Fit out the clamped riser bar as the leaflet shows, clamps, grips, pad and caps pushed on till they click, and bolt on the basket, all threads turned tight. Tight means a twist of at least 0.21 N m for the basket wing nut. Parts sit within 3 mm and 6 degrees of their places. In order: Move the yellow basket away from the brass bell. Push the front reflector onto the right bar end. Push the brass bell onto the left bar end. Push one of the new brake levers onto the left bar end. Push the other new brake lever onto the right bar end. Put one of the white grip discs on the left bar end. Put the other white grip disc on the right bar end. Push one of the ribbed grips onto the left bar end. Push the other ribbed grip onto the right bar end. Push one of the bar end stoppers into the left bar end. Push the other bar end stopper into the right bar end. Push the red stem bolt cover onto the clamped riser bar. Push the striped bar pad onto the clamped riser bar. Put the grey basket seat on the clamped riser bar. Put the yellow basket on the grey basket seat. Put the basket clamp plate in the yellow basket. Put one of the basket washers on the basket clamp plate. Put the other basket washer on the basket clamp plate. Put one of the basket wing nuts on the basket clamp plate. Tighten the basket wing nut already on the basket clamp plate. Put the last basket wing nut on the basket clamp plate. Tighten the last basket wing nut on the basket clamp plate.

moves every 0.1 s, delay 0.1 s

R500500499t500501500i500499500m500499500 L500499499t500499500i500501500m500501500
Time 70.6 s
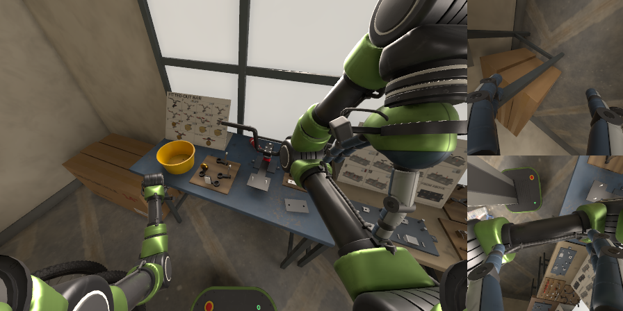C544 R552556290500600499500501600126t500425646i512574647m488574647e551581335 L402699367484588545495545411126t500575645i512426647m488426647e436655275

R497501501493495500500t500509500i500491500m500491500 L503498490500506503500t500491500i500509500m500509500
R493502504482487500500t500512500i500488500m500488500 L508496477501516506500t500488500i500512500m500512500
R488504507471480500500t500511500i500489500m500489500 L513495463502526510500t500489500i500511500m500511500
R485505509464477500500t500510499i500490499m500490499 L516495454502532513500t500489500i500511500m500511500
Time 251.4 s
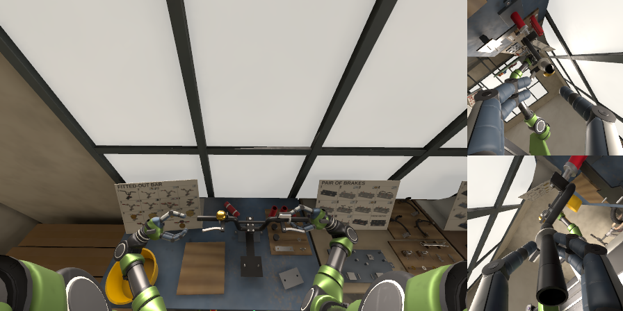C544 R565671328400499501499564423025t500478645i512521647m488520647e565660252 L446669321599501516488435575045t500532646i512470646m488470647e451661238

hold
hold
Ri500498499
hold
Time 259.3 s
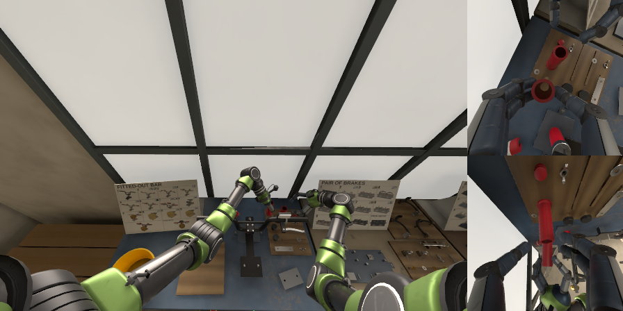C544 R582697356429571501498500400045t500468645i512531646m488531647e572656266 L548693357544590508532493405023t500519644i512478646m488480646e476639295

L429479504483480492500
L427483501483478489500t500482493i500517494
L425485498483477486500
L425487495483476484500
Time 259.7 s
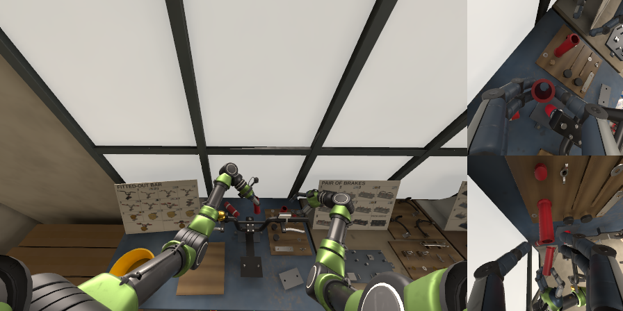C544 R582697356429571501498500400045t500468645i512531646m488531647e572656266 L527687359550586502549474417023t500519644i512478646m488480646e463645291

L424489493483476483500
L425489492483477483500
L425490490484477482500
L426489488484477482500
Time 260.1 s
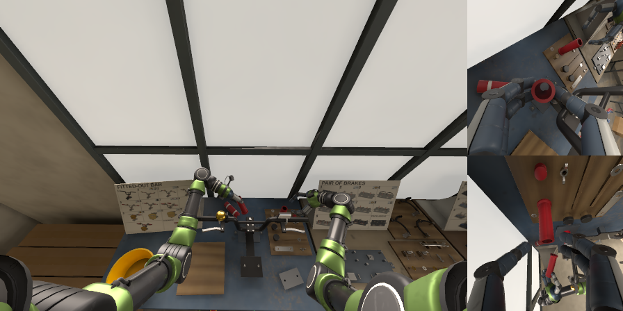C544 R582697356429571501498500400045t500468645i512531646m488531647e572656266 L505683357564577502561451438023t500519644i512478646m488480646e450652282

L426490486484476481500
L426489484483475480500
L426489483483474479500
L426489482483474478500
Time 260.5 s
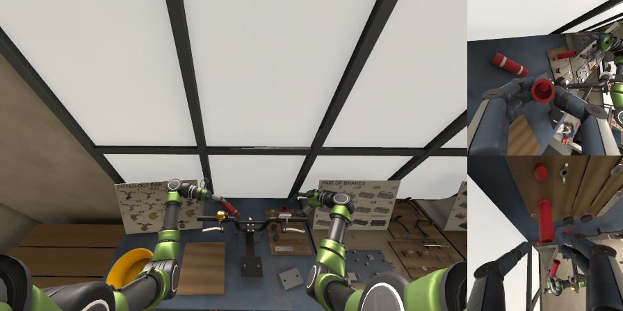C544 R582697356429571501498500400045t500468645i512531646m488531647e573656266 L483680354577563508562430464023t500519644i512478646m488480646e442656271

L427489481483473477500
L428489480484473476500
L429489478484473474500
L429489476485473472500
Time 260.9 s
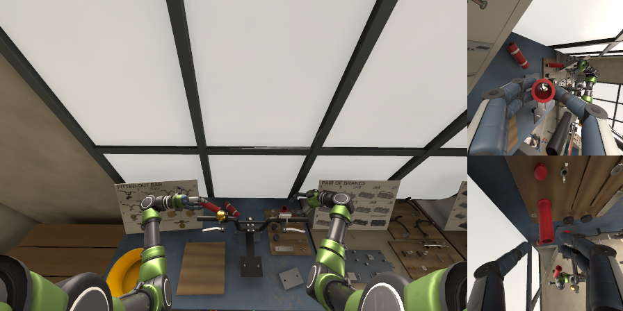C544 R582697356429571501498500400045t500468645i512531646m488531647e573656267 L461676349586546521548413494023t500519644i512478646m488480646e439659260

R500499499 L431489473485474471500
L435491467486476470500
L443492460487480471500
L463496455490489477500
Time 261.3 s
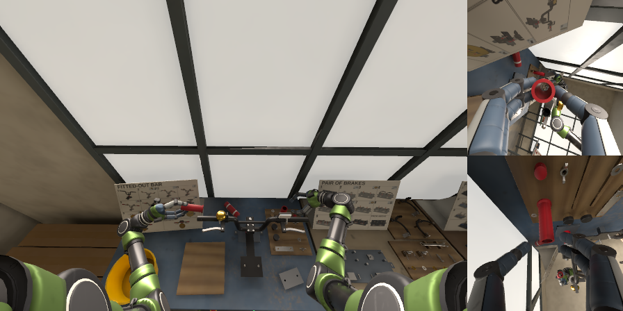C544 R582697357429571501498500400045t500468645i512531646m488531647e573656267 L440672341589524540518403518023t500519644i512478646m488480646e440660250

L482499455494497485500
L496500466497502492500
hold
hold
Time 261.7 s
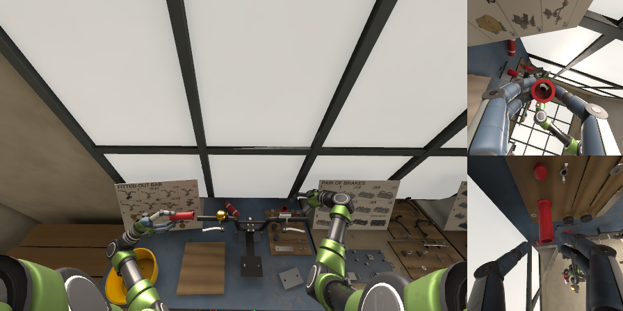C544 R582697357429571501498500400045t500468645i512531646m488531647e573656267 L433671329589512543501403525023t500519644i512478646m488480646e445661244

hold
hold
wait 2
Lt500483494i500518493
L501500499
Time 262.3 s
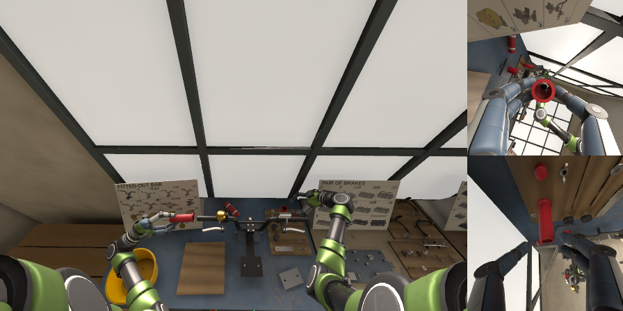C544 R582697357429571501498500400045t500468645i512531646m488531647e573656267 L433671328590512542500403526023t500519644i512478646m488480646e445661243

hold
hold
L506499499500502501500
L511498500500504502500
